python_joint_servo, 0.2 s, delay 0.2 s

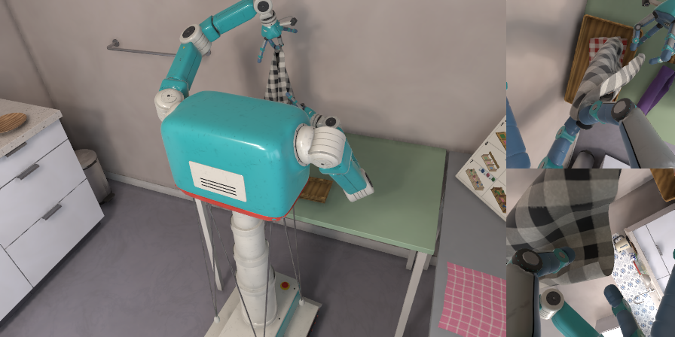R joints 28 16 -29 94 99 -40 -168, 473 33 253, 23 97 3, -94 23 -25, 44, tips 0 -29 124, 96 0 108, 0 29 123, -96 0 108. L joints 105 40 -58 80 90 -101 127, 517 91 500, 33 -8 -94, -43 -90 -8, 0, tips 0 -5 113, 99 0 106, 0 -17 119, -96 0 108. Torso joints 522. Base. Camera -823 -566 1095, 66 41 -62, 47 -88 -9
right.servo_j([0.485, 0.286, -0.507, 1.646, 1.730, -0.703, -2.929])
right.gripper.move(0.044)
right.move_thumb(0.000, -0.029, 0.124)
right.move_index(0.096, 0.000, 0.108)
right.move_middle(0.000, 0.029, 0.123)
right.move_ring(-0.096, 0.000, 0.108)
left.servo_j([1.835, 0.696, -1.005, 1.397, 1.576, -1.770, 2.224])
left.gripper.move(0.000)
left.move_thumb(0.000, -0.005, 0.113)
left.move_index(0.099, 0.000, 0.106)
left.move_middle(0.000, -0.017, 0.119)
left.move_ring(-0.096, 0.000, 0.108)
torso.move(0.522)
base.move(0.000, 0.000, 0.000)

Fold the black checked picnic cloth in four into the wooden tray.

right.servo_j([0.508, 0.258, -0.523, 1.619, 1.710, -0.686, -2.920])
right.move_middle(0.000, 0.028, 0.123)
right.move_ring(-0.096, 0.000, 0.109)
left.move_thumb(0.000, -0.008, 0.111)
left.move_index(0.098, 0.000, 0.107)
left.move_middle(0.000, -0.007, 0.114)
base.move(0.000, 0.000, -0.001)
